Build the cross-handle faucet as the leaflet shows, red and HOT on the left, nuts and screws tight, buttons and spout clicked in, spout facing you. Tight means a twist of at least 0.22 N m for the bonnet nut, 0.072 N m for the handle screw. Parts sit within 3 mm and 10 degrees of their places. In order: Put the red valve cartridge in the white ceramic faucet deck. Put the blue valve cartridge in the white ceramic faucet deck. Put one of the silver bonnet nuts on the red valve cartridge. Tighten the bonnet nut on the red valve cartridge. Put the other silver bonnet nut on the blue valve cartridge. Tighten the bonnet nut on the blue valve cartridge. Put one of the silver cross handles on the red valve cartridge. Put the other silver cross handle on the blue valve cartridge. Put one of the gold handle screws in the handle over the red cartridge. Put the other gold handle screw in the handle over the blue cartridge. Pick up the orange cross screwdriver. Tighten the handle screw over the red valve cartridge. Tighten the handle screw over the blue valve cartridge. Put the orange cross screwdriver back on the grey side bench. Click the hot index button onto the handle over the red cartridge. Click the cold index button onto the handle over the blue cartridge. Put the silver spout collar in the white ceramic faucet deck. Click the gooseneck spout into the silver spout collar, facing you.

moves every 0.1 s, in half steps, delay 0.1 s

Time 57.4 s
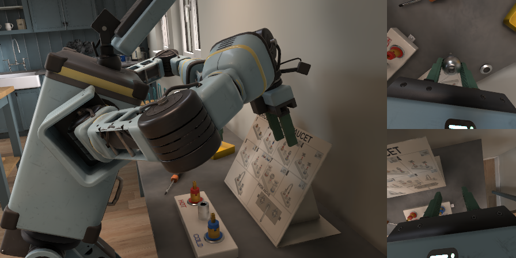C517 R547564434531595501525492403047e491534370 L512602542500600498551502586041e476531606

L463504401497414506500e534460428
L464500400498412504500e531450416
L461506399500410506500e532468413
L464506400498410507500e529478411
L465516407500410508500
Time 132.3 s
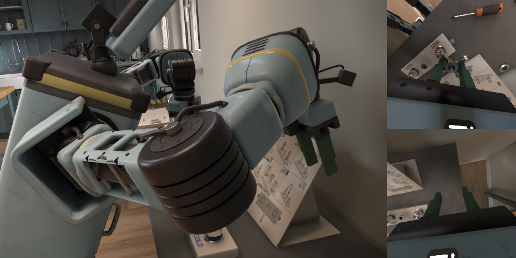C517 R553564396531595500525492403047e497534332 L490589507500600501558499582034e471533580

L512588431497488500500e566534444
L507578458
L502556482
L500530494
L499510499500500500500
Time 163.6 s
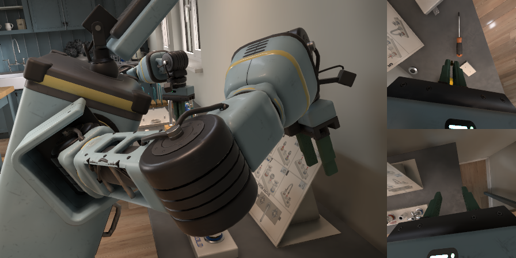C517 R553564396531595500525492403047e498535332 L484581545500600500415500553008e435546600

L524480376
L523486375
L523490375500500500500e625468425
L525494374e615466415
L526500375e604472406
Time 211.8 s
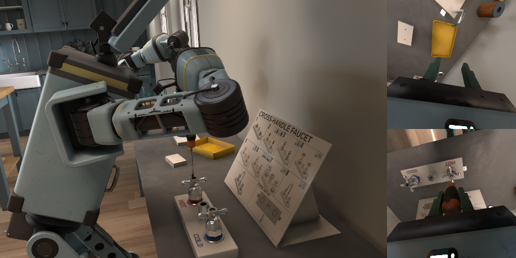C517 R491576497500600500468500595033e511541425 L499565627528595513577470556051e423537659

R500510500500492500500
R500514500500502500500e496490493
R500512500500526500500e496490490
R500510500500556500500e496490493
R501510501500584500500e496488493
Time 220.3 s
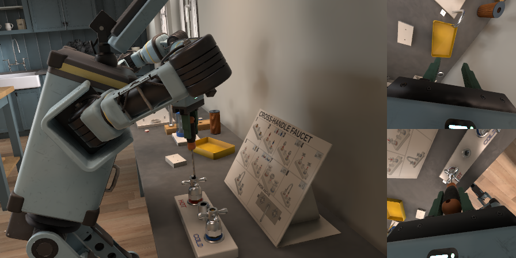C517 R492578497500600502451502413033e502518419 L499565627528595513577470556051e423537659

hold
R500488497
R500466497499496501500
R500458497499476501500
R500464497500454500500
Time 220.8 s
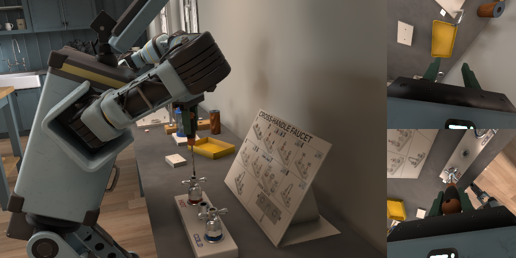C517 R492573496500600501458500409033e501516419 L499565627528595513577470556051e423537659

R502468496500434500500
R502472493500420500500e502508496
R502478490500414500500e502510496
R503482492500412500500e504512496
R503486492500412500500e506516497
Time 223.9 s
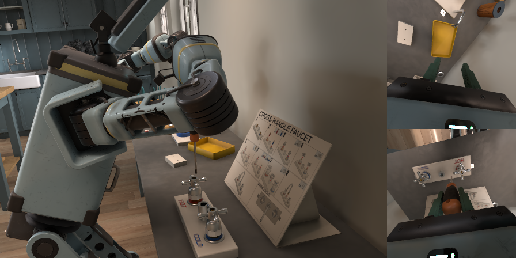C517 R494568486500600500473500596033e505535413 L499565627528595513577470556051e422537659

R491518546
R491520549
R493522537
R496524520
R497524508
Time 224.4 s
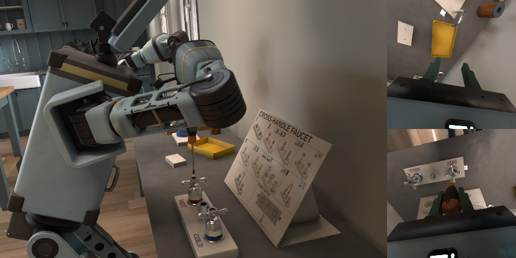C517 R492574497500600500473500596033e510536424 L499565627528595513577470556051e422537659

R499522501
R500520500
R500516500e499502496
R500508500
hold
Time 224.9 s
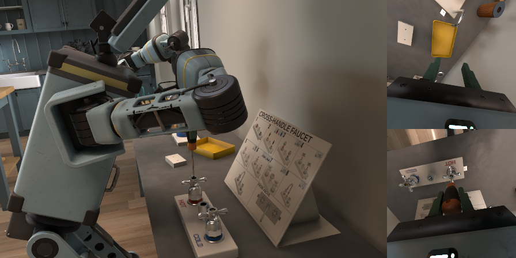C517 R492579498500600500473500596033e510538423 L499565627528595513577470556051e422537659

hold
hold
R500508500500526500500
R500510500500554500500
R500510500500570500500
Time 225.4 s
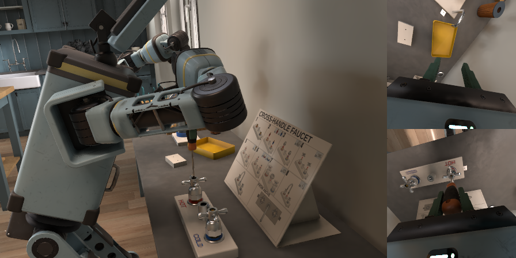C517 R492579498500600500486500599033e510537423 L499565627528595513577470556051e422537659

R499510499501576499500e495488491
R499510499501578499500e493486493
R500510500500578500500e497490494
R500510500501574501500e494492497
R500510500501568501500e495492491
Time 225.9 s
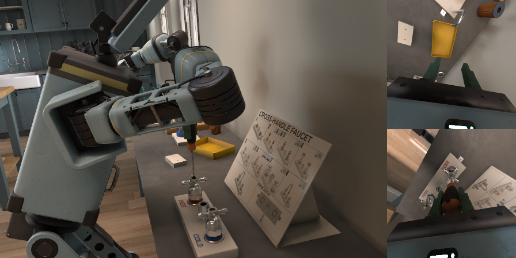C517 R492579497500600499554500584033e509533422 L499565627528595513577470556051e422537659

R500510500501554501500
R500510500500542500500
R500510500500524500500
hold
hold
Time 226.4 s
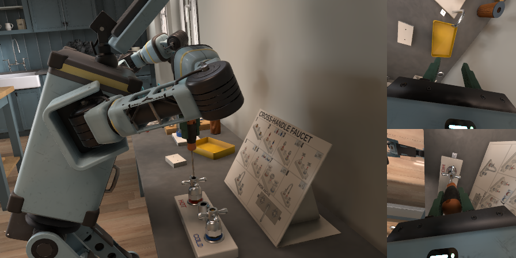C517 R492579497500600499581500559033e508531422 L499565627528595513577470556051e423538659

R500512500503530500500
R499512499503558500500
R499512499500570500500
R500512500501576501500e495490494
R500512500501580501500e492484494
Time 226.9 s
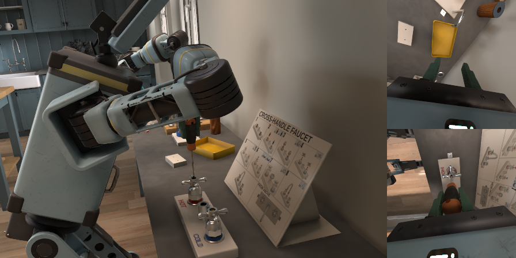C517 R491579497501600500598499522033e507529421 L499565627528595513577470556051e423537659

R500512500501580501500
R500512500500574500500
R499512501500568500500
R500512500501556501500
R500512500501542501500
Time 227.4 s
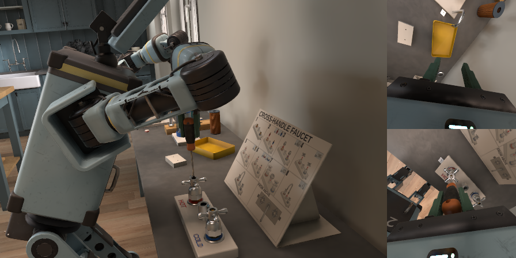C517 R491579497501600499590499457033e506525421 L499565627528595513577470556051e423537659

R500512500501526501500
hold
hold
R499490499e493488495
R500464494501498501500
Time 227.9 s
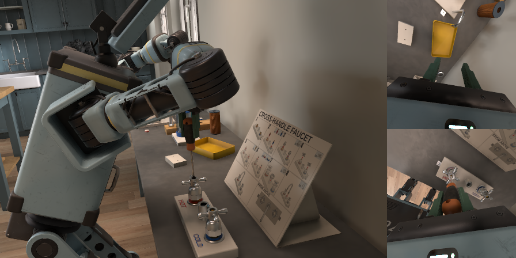C517 R491579497500600499583499444033e505524421 L499565627528595513577470556051e423537659

R505432476501476501500
R509420454500450500500
R515440431500432500500
R522460414499422501500
R525478403499418501500
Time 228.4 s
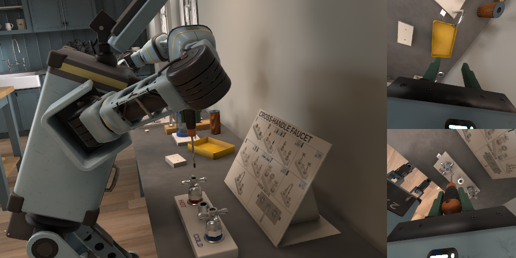C517 R494563486500600501598500482033e497526407 L499565627528595513577470556051e422537659

R522488400500416500500e446542424
R521496402500418500500e442542428
R521504405499420499500e443544438
R522514409497422500500e443544444
R520524416499424501500e441540451
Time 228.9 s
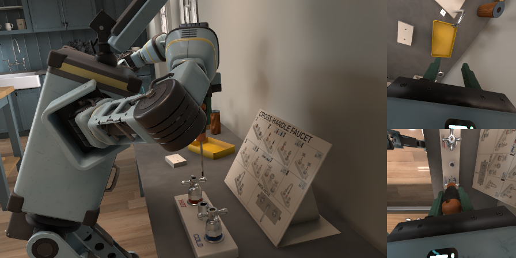C517 R500561459500600501583500556033e482538388 L499565627528595513577470556051e422537659

R515530437500442500500
R508532465499466499500
R503522486499484499500
R502508496
hold
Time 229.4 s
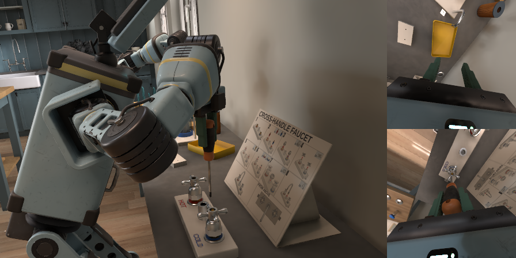C517 R503568448500600500556500583033e474544383 L499565627528595513577470556051e422537659

hold
R501520501499500501500
R506538503
R504540502
R501530501
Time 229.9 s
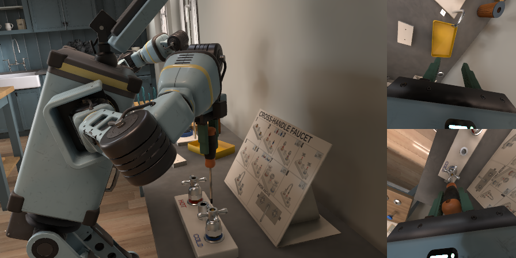C517 R504574448500600499556501583033e473545382 L499565627528595513577470556051e422537659

R500524500
R500518500
R500510500
hold
hold
R500508500499528501500
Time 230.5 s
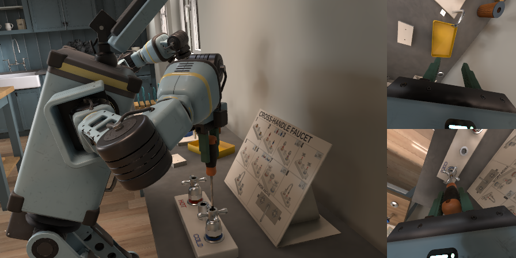C517 R504578448500600500556500583033e472546381 L499565627528595513577470556051e422537659

R500510500499558501500
R500510500500582500500
R500512500500600500500
R500512500500608500500
R500510500499610499500
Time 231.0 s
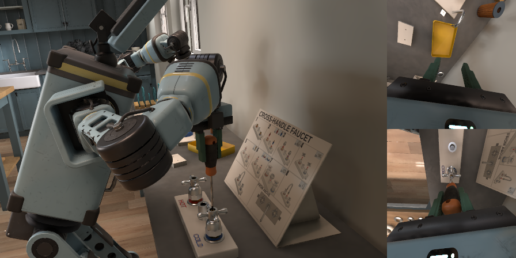C517 R504578448500600500596500528033e472547382 L499565627528595513577470556051e422537659

R499510501499610499500e496496498 Le499500499
R500510500500610500500
R500510500500608500500
R500510500500606500500
R499510501500588500500
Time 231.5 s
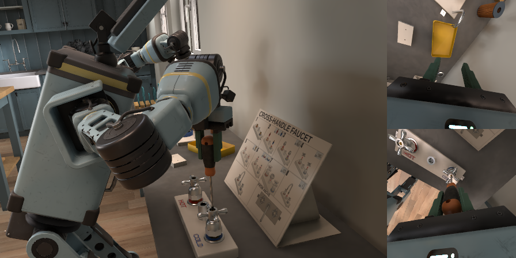C517 R504578448500600500574500432033e472546382 L499565627528595513577470556051e422537659

R500510500500562500500
R500510500500534500500
hold
hold
R501510501501528501500
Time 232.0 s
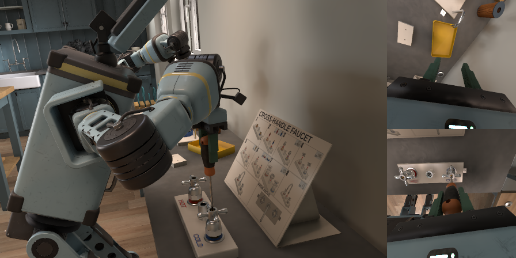C517 R504578448500600499542499409033e472546382 L499565627528595513577470556051e422537659

R501510501500558500500
R501510501500580500500
R500510500500598500500e494496497 Le499500499
R500510500500606500500
R501510501500606500500
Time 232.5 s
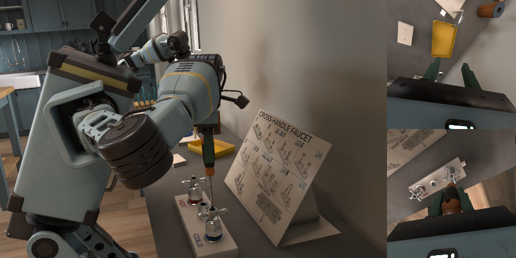C517 R504578449500600499475499403033e472545382 L499565627528595513577470556051e422537659

R501510501500606500500
R501510501499608499500
R501510499499608499500
R501510499500604500500
R501510499500586500500
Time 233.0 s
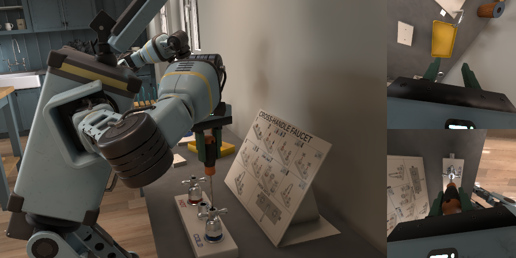C517 R504578449500600500405500469033e472546382 L499565627528595513577470556051e422537659

R500510500500562500500
R500510500500534500500
R500510500500512500500
hold
hold
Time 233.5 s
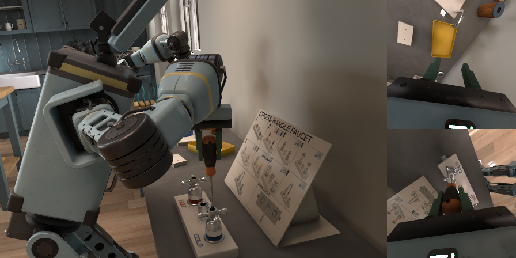C517 R504578449500600500400500508033e472546382 L499565627528595513577470556051e422537659

R500500500e497492500 Le499500499
R500492500500498500500
R500490500500488500500
R500494500500472500500
R500498500501436501500
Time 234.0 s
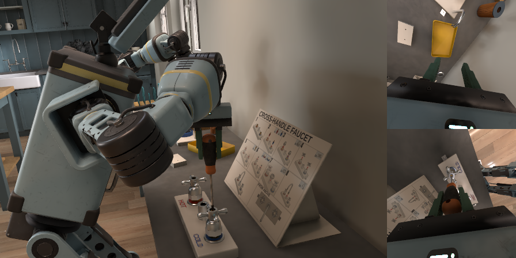C517 R504577449500600500400500501033e472545382 L499565627528595513577470556051e422537659

R500500500501404501500
R500500500501390501500
R500500500501386501500
R499500499501386501500
R499500499501386501500
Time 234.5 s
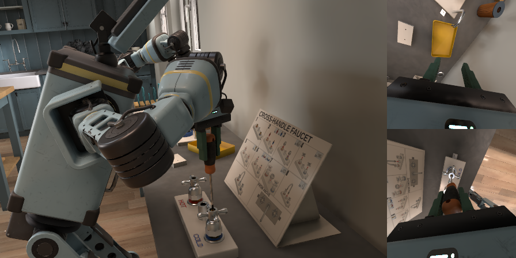C517 R504577449499600500440500420033e473546382 L499565627528595513577470556051e422537659

R500500500501386501500e496498501
R500500500501386501500
R500498500503388500500
R500500500501388501500
R501500499500386500500
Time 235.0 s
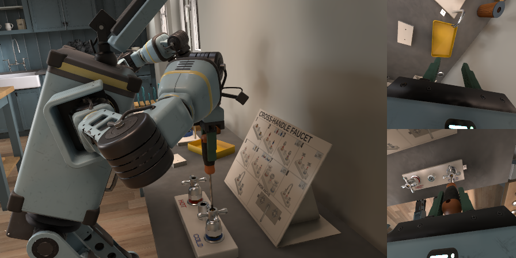C517 R504577448499600500543500409033e473546382 L499565627528595513577470556051e422537659

R501500499500386500500
R500500497501386501500e496496498 Le499500499
R500500500501386501500
R500498500503386500500
R500500500501386501500
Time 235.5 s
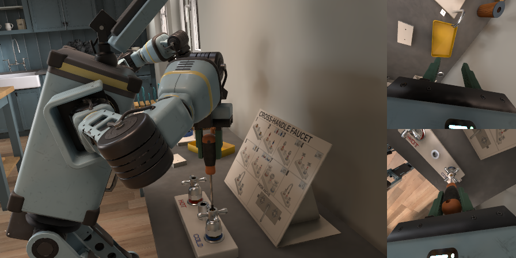C517 R504577448500600500600500496033e473546382 L499565627528595513577470556051e422536659

R503500500501386501500
R501500501501386501500
R500500500501386499500
R500500500501390499500
R500500500501412501500e500496500
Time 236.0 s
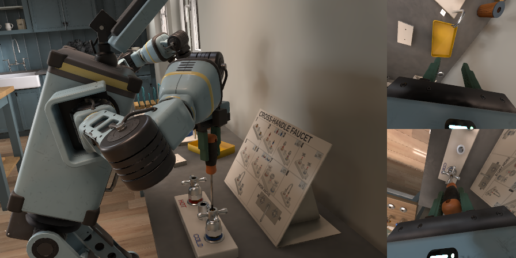C517 R504577448500600500551500586033e473547382 L499565627528595513577470556051e422536659

R501500501501436501500 Le501508501
R501500501500460500500e501498499
R500502500500478500500
R500506500
R499518499500502500500
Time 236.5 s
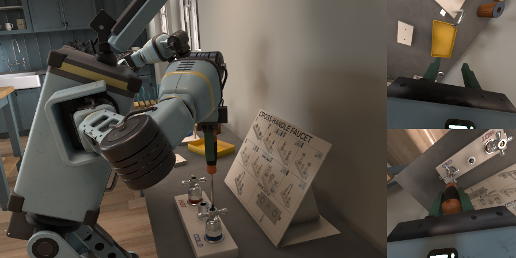C517 R505577449500600500508500600033e473547382 L499565627528595513577470556051e422537659

R500510500500526500500
R500508500500556500500
R500510500500584500500
R500510500500602500500
R500510500499612499500
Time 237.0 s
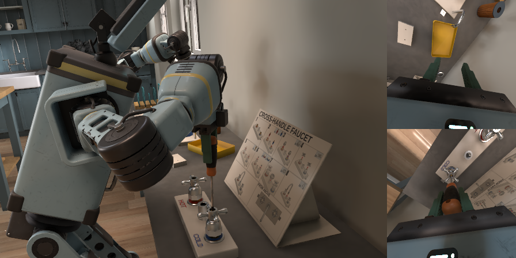C517 R504578448500600500553500585033e473547382 L499565627528595513577470556051e422537659

R500510500500614500500
R500510500500614500500e494496497 Le499500499
R500510500500614500500
R500510500500612500500
R500510500499612499500
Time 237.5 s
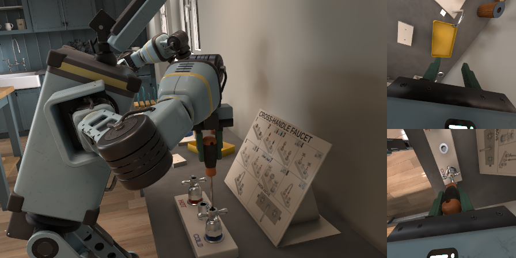C517 R504578448500600500600500495033e472546382 L499565627528595513577470556051e422537659

R499510501499614499500
R500510500500614500500
R500510500500614500500
R500510500499614499500
R499510501499614499500e496496498 Le499500499
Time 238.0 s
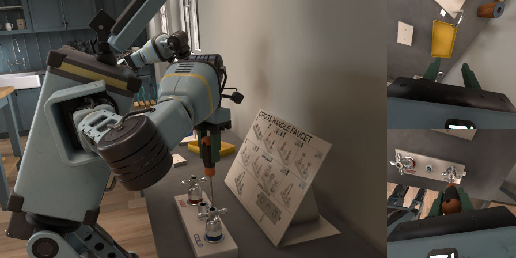C517 R504578448500600500544500410033e473547382 L499565627528595513577470556051e422537659

R501510501499614499500e496496498
R501510501500612500500e497500500
R501510501500612500500e497502500
R500510500499614499500e497502500
R500510500499614499500e497502500
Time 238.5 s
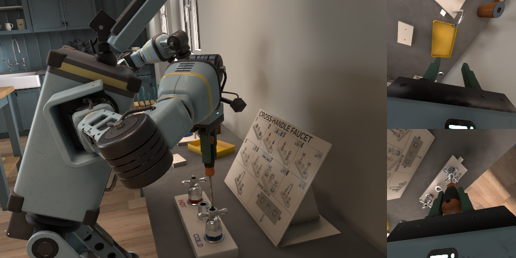C517 R504578449500600499443499418033e473546382 L499565627528595513577470556051e422537659

R500510500499614499500e496500498
R503510500500610500500e497500500
R503510500500590500500e496500498 Le499500499
R500510500500564500500
R500510500500534500500
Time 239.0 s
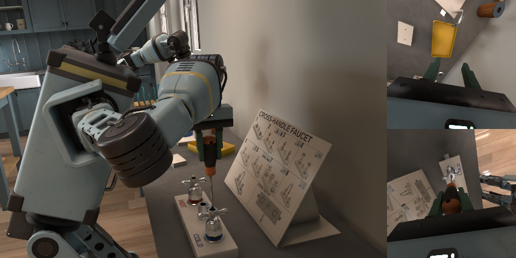C517 R504578449500600500400499498033e473545382 L499566627528595513577470556051e422537659

R500510500500512500500
hold
hold
R500500500
R500492500
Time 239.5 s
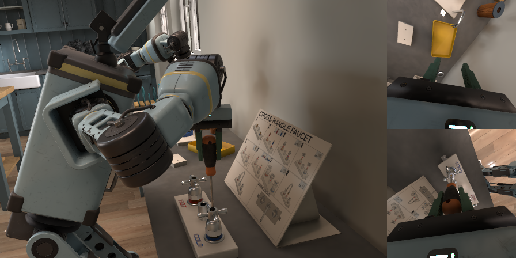C517 R504578449500600499400500507033e473545382 L499565627528595513577470556051e422536659

R500490500501490501500
R500494500500472500500
R500498500500436500500
R499500499501404501500
R499500499501390501500
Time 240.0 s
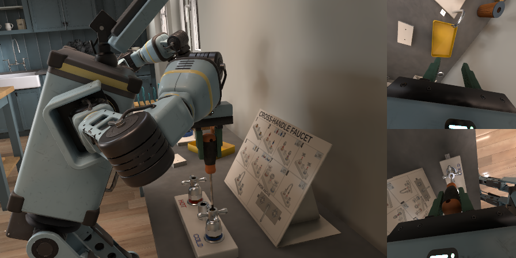C517 R504577449500600499407499462033e473545382 L499565627528595513577470556051e422536659

R499500499503386500500
R500500500501386501500
R500500500501388501500e500498500
R500500500501386501500 Le503504500
R499500499501386501500
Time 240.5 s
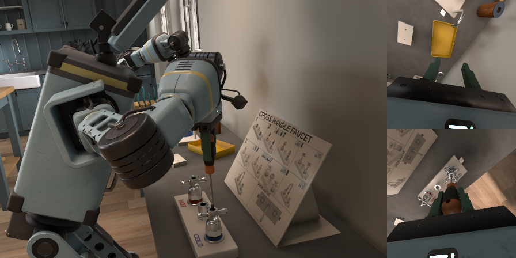C517 R504577449500600500490500400033e473546382 L499565627528595513577470556051e422536659

R500500497501386501500
R501498499501386501500e497496500 Le499500499
R501500499501386501500
R500500500501386499500
R500500500500386500500
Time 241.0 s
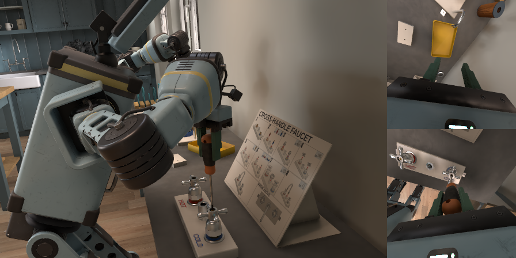C517 R504577448500600500584500445033e472546382 L499565627528595513577470556051e422537659

R500500500501386501500
R503500500501386501500
R501500499501386501500
R500500500501386501500e500498497
R501500501503386500500
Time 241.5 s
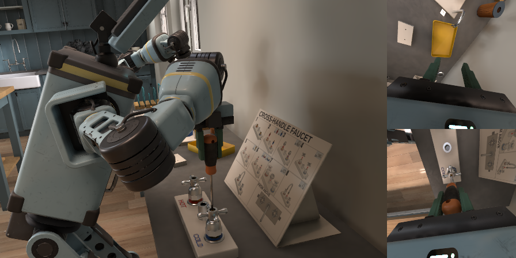C517 R504577448499600500588501548033e473547382 L499565627528595513577470556051e422537659

R501500501501386499500
R500500500500392500500
R500498500500412500500
R501500501501436501500
R500500500501460501500
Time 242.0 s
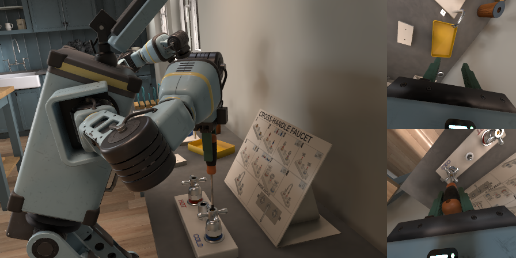C517 R504577448500600500517500598033e473547382 L499565627528595513577470556051e422537659

R500500500500480500500
R500508500500492500500
R500516500500502500500
R500512500500526500500e493496495 Le499500499
R500508500500554500500
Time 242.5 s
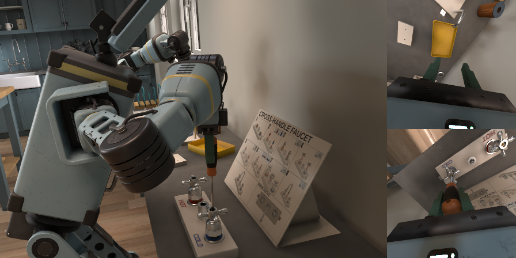C517 R504578448500600500516500599033e473547382 L499565627528595513577470556051e422536659

R499510499500584500500
R499510499499604499500
R500510500499612499500
R500510500500612500500
R500510500500612500500
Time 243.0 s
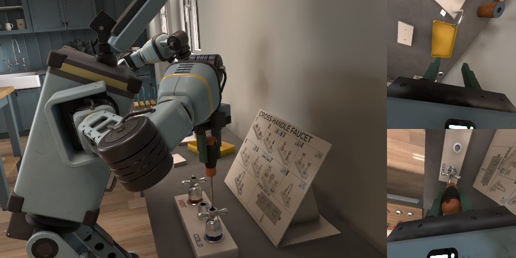C517 R504578448500600500589500546033e473547382 L499565627528595513577470556051e422536659

R500510500500614500500
R500510500500614500500e496498496
R500510500500614500500e496496496
R500510500499614499500e496498496
R499510501499614499500e497502497
